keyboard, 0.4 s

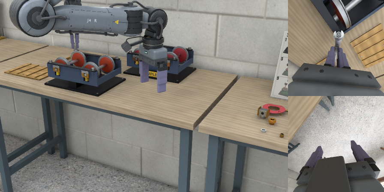R 27 428 1118, 0 100 0, 51 0 -86, 94. L -363 507 1875, -1 100 -3, -96 -2 -27, 13. Base. Camera 638, 0 39 92, 100 0 0

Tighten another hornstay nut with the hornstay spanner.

L> d3 f1 w1 e4 x7
